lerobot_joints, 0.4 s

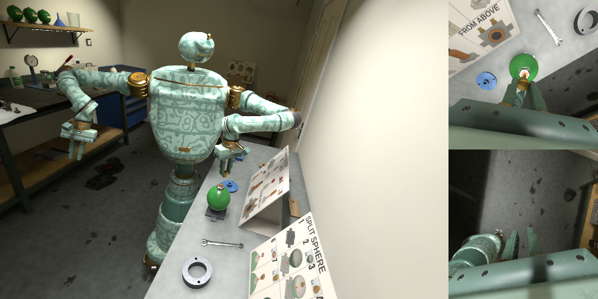R joints 65 94 -74 135 -144 90 11, 335 -424 222, 29 -18 -94, 12 -97 22, 19. L joints 91 49 -93 124 -129 105 70, 376 190 234, 5 0 -100, 48 -88 2, 23. Torso joints 466. Base. Camera 1117 62 733, -88 13 -47, 7 99 14
{"right_j1.pos": 64.6, "right_j2.pos": 93.9, "right_j3.pos": -74.3, "right_j4.pos": 135.3, "right_j5.pos": -143.9, "right_j6.pos": 89.9, "right_j7.pos": 11.1, "right_grip.pos": 17, "left_j1.pos": 90.7, "left_j2.pos": 49.3, "left_j3.pos": -92.9, "left_j4.pos": 123.5, "left_j5.pos": -128.7, "left_j6.pos": 104.5, "left_j7.pos": 70.0, "left_grip.pos": 21, "t1.pos": 465.9, "forward.pos": 0.0, "left.pos": 0.0, "turn_left.pos": 0.0}

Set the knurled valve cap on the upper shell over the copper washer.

{"right_j1.pos": 64.6, "right_j2.pos": 93.9, "right_j3.pos": -74.4, "right_j4.pos": 135.1, "right_j5.pos": -143.8, "right_j6.pos": 89.7, "right_j7.pos": 11.0, "right_grip.pos": 17, "left_j1.pos": 87.5, "left_j2.pos": 46.5, "left_j3.pos": -93.3, "left_j4.pos": 119.8, "left_j5.pos": -128.6, "left_j6.pos": 103.8, "left_j7.pos": 73.0, "left_grip.pos": 0, "t1.pos": 466.0, "forward.pos": 0.0, "left.pos": 0.0, "turn_left.pos": 0.0}
